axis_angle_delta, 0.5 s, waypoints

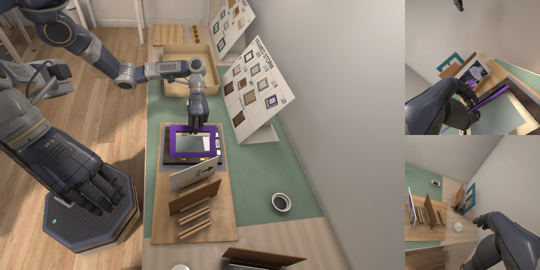R 486 -91 355, 0 0 -100, 100 0 0, 96, tips 15 -12 123, 21 106 124, 4 106 125, -13 107 122, -28 104 102. L 501 308 100, 17 -30 -94, -46 82 -35, 12, tips 15 -33 124, 24 -60 125, 6 -60 125, -10 -42 57, -22 -41 51. Base. Camera 732 -178 765, -22 57 -79, 89 45 8

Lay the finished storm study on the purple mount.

right position: 0.0 0.0 0.0
left position: -1.0 1.7 -4.2; rotation: 0.76 0.61 0.21 2.3; gripper: 4.6; thumb: 0.0 1.7 0.0; index: 0.0 -1.7 0.0; middle: 0.1 -1.8 0.0; ring: 0.0 0.1 0.7; little: 0.1 0.2 0.7
base: 0.0 0.0 0.0
